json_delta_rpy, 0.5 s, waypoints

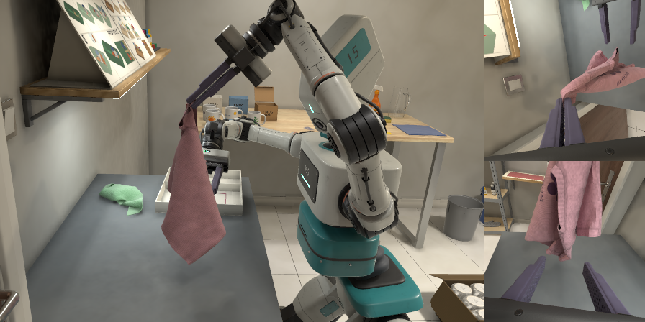R 461 53 167, 23 83 -50, 97 -25 2, 70. L 464 178 456, 71 -3 -70, -70 3 -71, 3. Base. Camera 451 1064 632, -10 -94 -33, -99 9 5

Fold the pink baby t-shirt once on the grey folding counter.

{"right": {"position": {"x": -3.7, "y": 15.7, "z": -11.0}, "rotation": {"roll": 9.7, "pitch": -1.7, "yaw": -7.6}}, "left": {"position": {"x": -0.3, "y": -0.9, "z": 21.6}, "rotation": {"roll": -0.1, "pitch": -2.3, "yaw": -0.1}, "grip": 0.03}, "base": {"forward": -0.1, "left": 0.0, "turn_left": 0.0}}
